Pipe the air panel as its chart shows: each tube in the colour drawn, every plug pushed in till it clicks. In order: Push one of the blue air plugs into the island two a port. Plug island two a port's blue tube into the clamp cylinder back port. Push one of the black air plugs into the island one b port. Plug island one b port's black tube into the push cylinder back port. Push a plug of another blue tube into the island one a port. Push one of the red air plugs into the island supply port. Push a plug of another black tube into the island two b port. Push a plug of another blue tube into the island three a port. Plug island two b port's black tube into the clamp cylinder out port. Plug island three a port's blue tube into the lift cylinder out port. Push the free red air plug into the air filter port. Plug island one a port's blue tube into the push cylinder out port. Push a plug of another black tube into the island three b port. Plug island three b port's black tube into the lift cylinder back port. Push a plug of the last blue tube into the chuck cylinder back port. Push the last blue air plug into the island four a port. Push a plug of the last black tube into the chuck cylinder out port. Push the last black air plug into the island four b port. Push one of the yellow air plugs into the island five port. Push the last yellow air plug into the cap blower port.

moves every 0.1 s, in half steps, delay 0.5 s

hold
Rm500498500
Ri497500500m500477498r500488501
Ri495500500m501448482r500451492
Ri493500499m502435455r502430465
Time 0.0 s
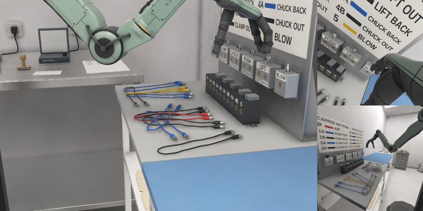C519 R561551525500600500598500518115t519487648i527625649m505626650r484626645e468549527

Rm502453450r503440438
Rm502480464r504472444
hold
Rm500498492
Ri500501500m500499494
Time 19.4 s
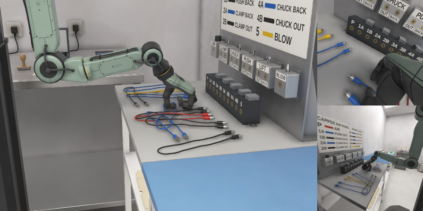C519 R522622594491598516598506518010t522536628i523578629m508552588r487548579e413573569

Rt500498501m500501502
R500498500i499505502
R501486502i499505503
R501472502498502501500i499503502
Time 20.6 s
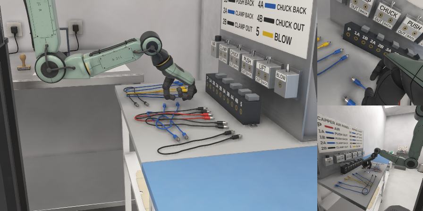C519 R522612594492598516599506511011t522535629i523579632m508552589r487549579e414573569

R502512509499512498500
R501506504500504500500
hold
hold
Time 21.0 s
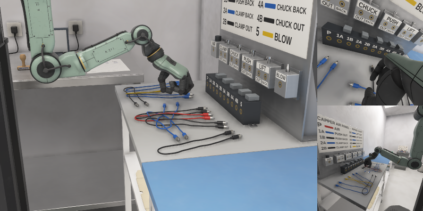C519 R519608596500599516596504473010t522536629i523577630m508552589r487549579e409573568

R506512513501496502500t500499500i500501500
R510526525503494503500
R511534527505494503500
R508536522505494503500
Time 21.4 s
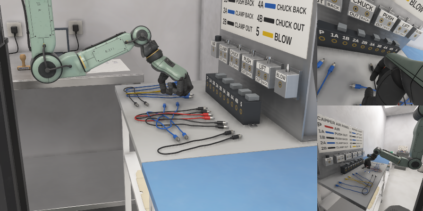C519 R519610597502599515593503464010t522536629i523577630m508552589r487549579e409573568

R504532512
R501524504
R500512500
hold
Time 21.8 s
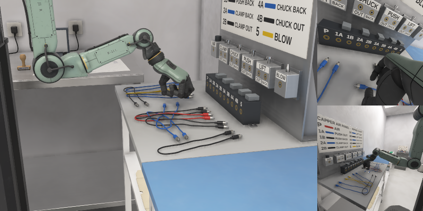C519 R520613601500599517594505467011t522535629i523578630m508552590r487549579e410573569

hold
hold
R500502500
R500504500
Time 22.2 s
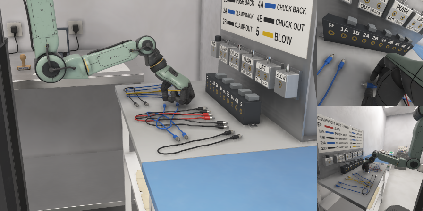C519 R521620603499598519595507469012t522535629i523578630m508552590r487549579e411573569

R500506500
R500508500
R500508500
R500508500
R500508500
R497510500
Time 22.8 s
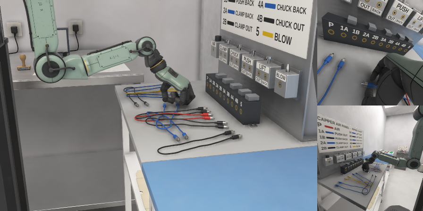C519 R521620603499598519595507469012t522535629i523578630m508552590r487549579e411573569

R497510500
R500500500
Ri499500502
hold
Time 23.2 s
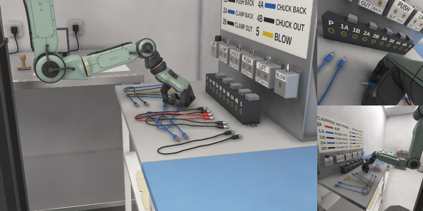C519 R521622603499598519595507469011t522535629i523578630m508552590r487549579e411573569

hold
hold
Ri499501501
R497504500
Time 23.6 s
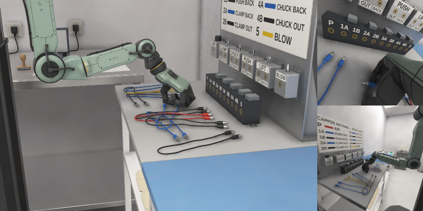C519 R521622603499598518595506469011t522535629i524578630m508552590r487549579e411573569

hold
Rt500502499i500498500
Rt500505500i501495500
Ri501495500
R498504501i501495500
Ri500495500
Rt500501500
Rt500502500i500496501
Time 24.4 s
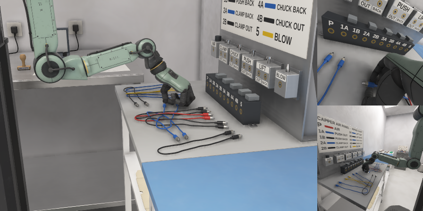C519 R521621603499598519595506469011t522535629i523577631m508552590r487549579e411573569

Rt500499499i500500501
R500504500t500502498i500498499m500500498r500500499
R500506500t501505497i501496497m500499496r500500496
Rt501506497i501495497
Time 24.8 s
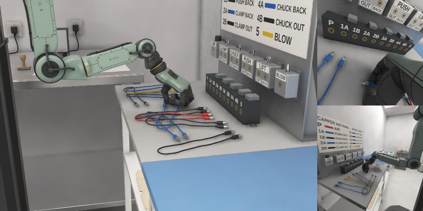C519 R521622603499598519595507469003t522539629i524571630m508552590r487549579e411573569

Rt501507498i501495498m500500496r500500496
Rm500500496r500500497
R498504501m500500496r500500497
Rm500500496r500501497
